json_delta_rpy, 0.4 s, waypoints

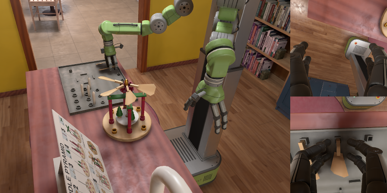R 444 -341 32, -8 8 -99, 0 100 8, 33, tips 19 -23 147, 18 26 148, -18 26 147, -18 -26 147. L 334 497 279, 0 1 -100, 27 -96 -1, 126, tips 18 74 147, 18 -74 147, -18 -74 147, -18 74 147. Base. Camera 810 1034 879, -32 -72 -61, -93 38 4

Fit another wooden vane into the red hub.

{"right": {"position": {"x": -0.2, "y": -0.1, "z": 0.1}, "grip": 0.02, "thumb": {"thumb_x": 0.0, "thumb_y": 15.0, "thumb_z": 0.0}, "index": {"index_x": 0.0, "index_y": -17.1, "index_z": -0.7}, "middle": {"middle_x": 0.0, "middle_y": 0.1, "middle_z": -0.1}, "ring": {"ring_x": 0.0, "ring_y": 0.1, "ring_z": 0.0}}, "left": {"rotation": {"roll": -0.1, "pitch": 0.0, "yaw": 0.0}}, "base": {"forward": 0.0, "left": 0.1, "turn_left": 0.0}}
